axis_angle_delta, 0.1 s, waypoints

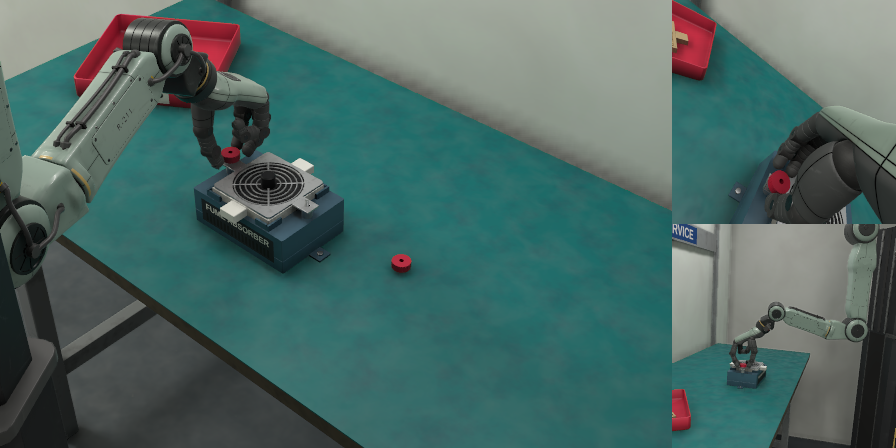R 511 -119 103, 0 -1 -100, 87 -50 0, 31, tips 19 31 149, 31 81 150, 8 82 150, -13 49 78. Base. Camera -693 -530 992, 76 16 -63, 21 -98 1

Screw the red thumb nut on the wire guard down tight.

position: 0.0 0.0 -0.1; rotation: 0.00 -0.01 1.00 19.7; gripper: 3.1; thumb: 0.0 0.0 0.0; index: 0.0 -0.1 0.0; middle: 0.0 0.0 0.0; ring: 0.0 0.0 0.0
base: 0.0 0.0 0.0
